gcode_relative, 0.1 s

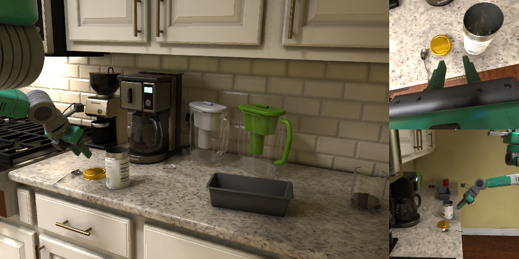R 448 267 126, 65 -1 -76, -2 -100 -1, 36. Camera -300 -469 454, 88 41 -24, 42 -91 3

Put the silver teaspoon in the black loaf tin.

G91 G1 X2.0 Y19.7 Z-10.8 A-0.1 B-1.5 C0.3 S35.7
